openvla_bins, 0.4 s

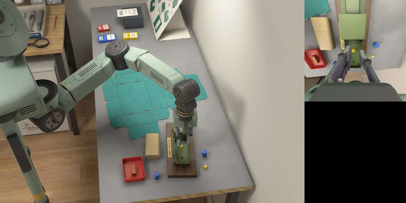R 118 142 1403, 2 72 69, 100 -1 -1, 22. Base. Camera 1183, -2 -72 -69

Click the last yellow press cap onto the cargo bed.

177 154 111 128 128 128 47 128 128 128
